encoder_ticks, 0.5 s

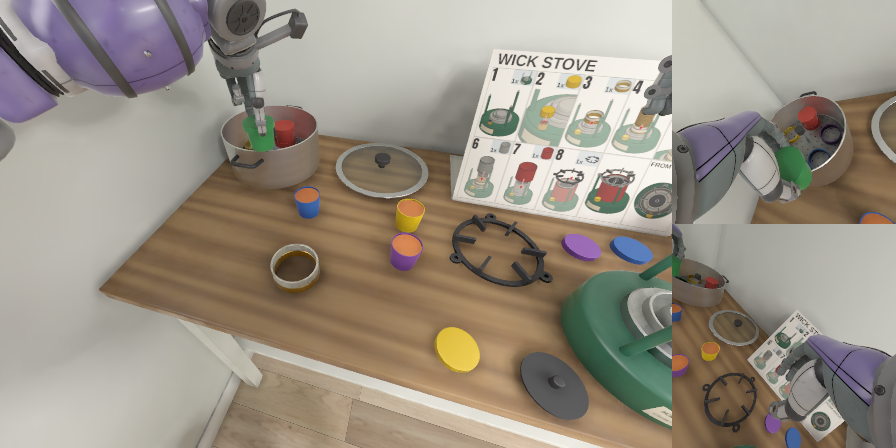R joints 137 80 -71 113 -90 90 -152, 454 -339 1153, 0 0 -100, 100 10 0, 40, tips 15 19 125, 24 74 125, 7 74 125, -10 40 66. L joints 125 33 -85 81 58 -88 71, 659 174 1036, 0 0 -100, -91 -42 1, 52, tips 14 -12 124, 25 -78 125, 6 -79 125, -10 -43 55. Torso joints 393. Base. Head 3 47. Camera 178 4 1271, 68 3 -73, 5 -100 0
3606,2958,1241,3337,1021,3068,322,40,15,19,125,24,74,125,7,74,125,-10,40,66,3468,2423,1086,2970,2713,1051,2860,52,14,-12,124,25,-78,125,6,-79,125,-10,-43,55,393,0,0,2048,2078,2586

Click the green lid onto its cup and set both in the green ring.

3606,2959,1241,3337,1022,3068,322,40,15,19,125,24,74,125,7,74,125,-10,40,66,3462,2331,1097,2638,2690,1134,2731,36,17,-48,116,22,-59,121,6,-61,120,-10,-42,56,393,0,0,2048,2078,2586
